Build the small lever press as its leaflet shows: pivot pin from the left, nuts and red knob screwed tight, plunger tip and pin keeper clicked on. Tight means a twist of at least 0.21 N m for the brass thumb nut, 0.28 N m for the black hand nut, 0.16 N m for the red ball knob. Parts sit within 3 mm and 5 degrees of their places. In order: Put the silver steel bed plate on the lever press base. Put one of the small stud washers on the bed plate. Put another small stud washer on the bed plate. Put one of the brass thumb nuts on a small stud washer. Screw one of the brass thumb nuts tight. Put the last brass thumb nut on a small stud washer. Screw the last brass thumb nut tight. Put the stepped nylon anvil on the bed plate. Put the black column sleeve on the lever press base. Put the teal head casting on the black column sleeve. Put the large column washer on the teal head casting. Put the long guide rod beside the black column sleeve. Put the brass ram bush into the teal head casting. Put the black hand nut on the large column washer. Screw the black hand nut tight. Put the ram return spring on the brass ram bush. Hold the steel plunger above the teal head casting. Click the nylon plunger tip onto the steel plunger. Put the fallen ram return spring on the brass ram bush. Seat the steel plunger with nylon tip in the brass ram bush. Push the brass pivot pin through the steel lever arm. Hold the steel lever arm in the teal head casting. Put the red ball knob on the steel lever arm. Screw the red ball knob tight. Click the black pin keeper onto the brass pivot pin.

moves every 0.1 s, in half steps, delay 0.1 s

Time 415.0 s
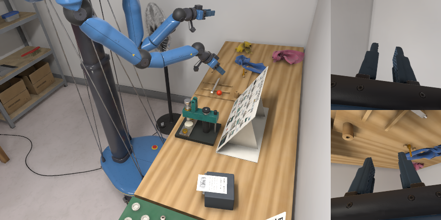C538 R567700583560576523465500594043e457646535 L560630636585518550449500586028e443665610

B525556500
B526558500
B526557500
B525555500
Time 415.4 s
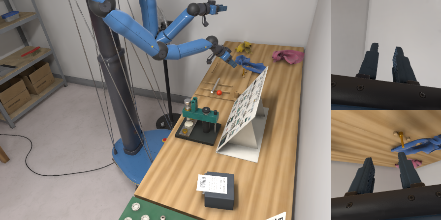C538 R587700601560577522465501594043e477646553 L581630655585518550449500586028e463665628

B523551500
B520545500
B517537500
B512527500
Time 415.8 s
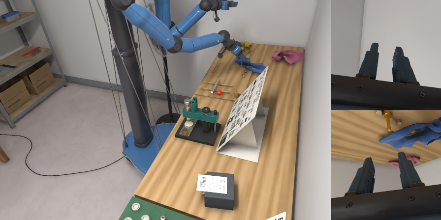C538 R606701617560577522465501594043e496646569 L600631672584518550449500586028e482665644

B508517500
hold
hold
hold
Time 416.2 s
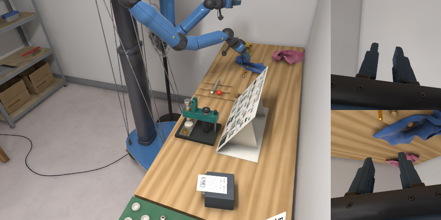C538 R611701622560577522465501594043e503646575 L604631676584518550449500586028e489665650

hold
hold
hold
hold
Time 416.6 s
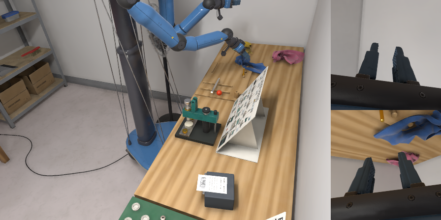C538 R610700621560577522465501594043e503646575 L603630675585518550449500586028e489665650

hold
hold
hold
R500510500e500510500 L500510500e500510500
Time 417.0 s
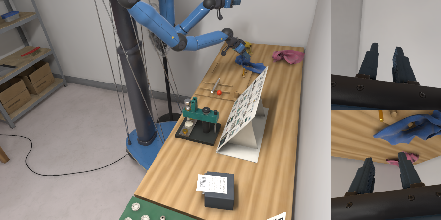C538 R610700621560577522465501594043e503646575 L604630675585518550449500586028e489665650

R502528501e500528500 L502528501e500526500
R502540501e500540500 L501540503e498540499
R500544500e500542500 L500544500e497542501
R500542500e500540500 L498542499e497540501
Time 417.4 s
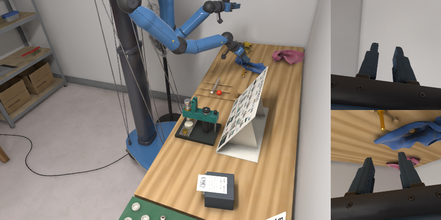C538 R610707621560577522465501594043e503651575 L604637675585518550449500586028e488671650

R498532499e500540500 L498534499e504540500
R498516499e498526499 L498518499e504526500
hold
hold
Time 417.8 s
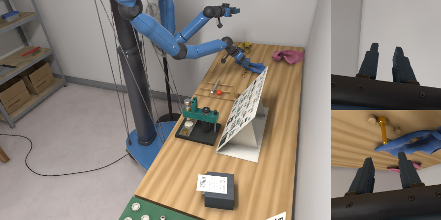C538 R610713621560577522465501594043e503659575 L604643675585518550449500586028e489678650

hold
hold
R501514503500500500479
R500530504
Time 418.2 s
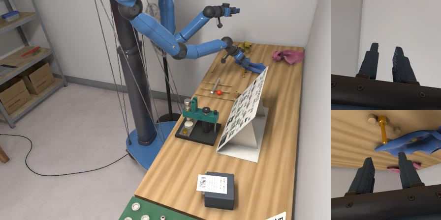C538 R610713621560577522465501594043e503659575 L604643675585518550449500586028e489678650

R500540504
R501544503502502501500
R499536502
R500522500
